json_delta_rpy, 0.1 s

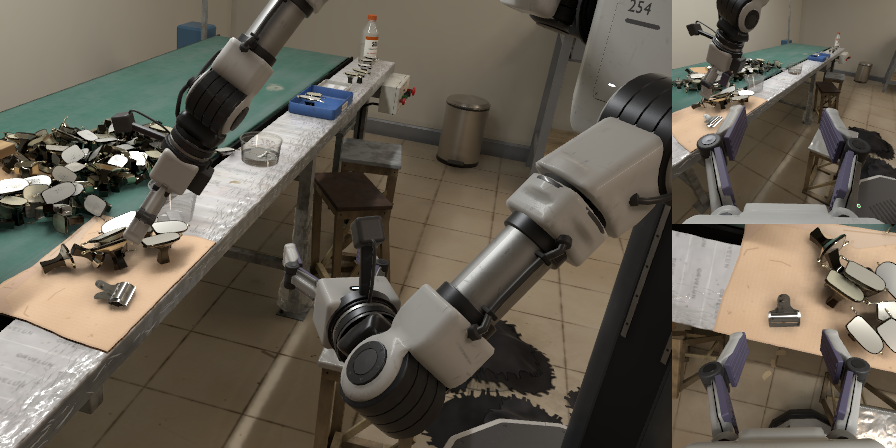R 745 -333 138, 41 -25 -88, -50 -87 1, 71. L 631 -1 237, -26 -97 0, -97 26 0, 71. Camera 986 553 590, -49 -76 -43, -86 50 11

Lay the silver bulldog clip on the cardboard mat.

{"right": {"position": {"x": 0.1, "y": 0.4, "z": 0.6}}}
